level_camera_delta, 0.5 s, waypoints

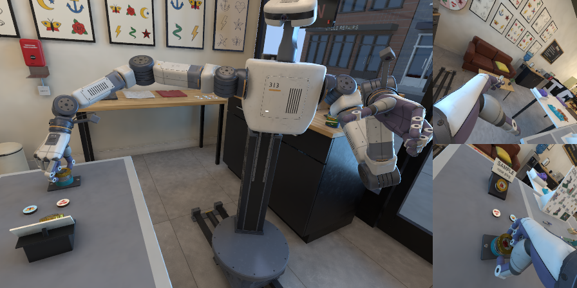R -466 416 603, 0 100 1, 1 1 -100, 34, tips 15 13 110, 15 81 111, 6 43 74, -10 40 66, -22 39 59. L 319 121 397, -83 28 -49, -50 4 87, 96, tips 15 12 123, 21 -106 124, 4 -106 125, -13 -107 122, -28 -104 102. Base. Camera 449, 3 41 91, 100 -7 0

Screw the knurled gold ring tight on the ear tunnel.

R500500498499411500500t500500500i500500500m500500500r500500500l500500500 L500500500 B500500500
